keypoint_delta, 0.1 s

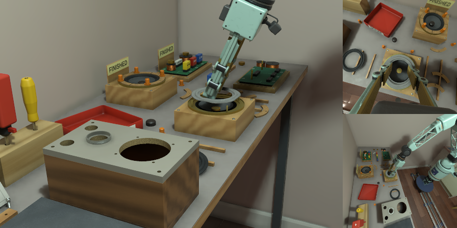R 109 355 1070, -36 92 12, 32 0 95, 63. Camera 1316, -1 38 93, 100 2 0

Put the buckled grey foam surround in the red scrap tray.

R487482499498500496501500504
